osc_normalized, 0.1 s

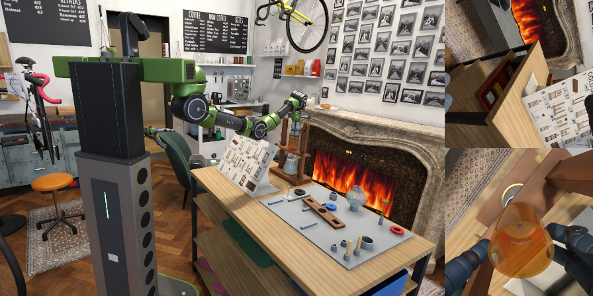R 700 -608 275, -1 -1 -100, -100 -5 1, 50, tips 0 -33 145, 12 34 147, -12 33 147. L 610 195 184, 57 -72 -40, -10 -54 84, 126, tips 0 75 145, 12 -74 147, -12 -74 147. Base. Camera -833 -670 657, 90 30 -31, 32 -95 2

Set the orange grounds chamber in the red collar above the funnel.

[-0.002, -0.001, -0.009, 0.000, 0.000, 0.000, 0.44, 0.000, 0.000, 0.000, 0.000, 0.000, 0.000, 0.000, 0.000, 0.000, 0.000, 0.000, 0.000, 0.000, 0.000, 0.000, -1.00, 0.000, 0.000, 0.000, 0.000, 0.000, 0.000, 0.000, 0.000, 0.000, 0.000, 0.000, 0.000]
